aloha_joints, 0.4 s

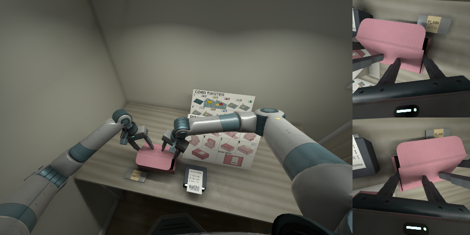R joints 64 26 -94 112 -121 70 -58, 491 2 124, 7 25 -97, 53 81 25, 71. L joints 38 32 -49 104 62 -95 54, 531 139 124, -7 -25 -97, -3 97 -25, 71. Torso joints 883. Base. Camera 135 -6 807, 68 -6 -73, -9 -100 0
[0.656, 0.555, -0.853, 1.820, 1.075, -1.667, 0.942, 0.55, 1.122, 0.447, -1.645, 1.946, -2.114, 1.222, -1.017, 0.55, 0.883, 0.000, 0.000, 0.000]

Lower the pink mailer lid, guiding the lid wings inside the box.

[0.651, 0.593, -0.843, 1.839, 1.096, -1.662, 0.930, 0.55, 1.121, 0.476, -1.656, 1.971, -2.127, 1.213, -1.025, 0.55, 0.882, 0.000, 0.000, 0.000]
